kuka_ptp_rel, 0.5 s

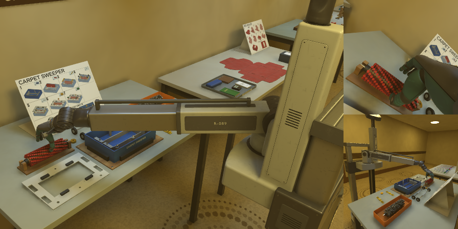R joints -34 83 306 -33 -46 49, 838 463 79, 18 1 -98, 98 3 18, 68, tips 15 6 122, 21 89 123, 4 89 123, -12 90 119, -28 90 104. Torso joints 710. Base. Camera -285 1101 912, 52 -71 -48, -78 -62 8

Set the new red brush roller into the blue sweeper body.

PTP_REL {A1 0.02, A2 -2.45, A3 5.8, A4 -1.40, A5 2.04, A6 1.95}
GRIP(68.0)
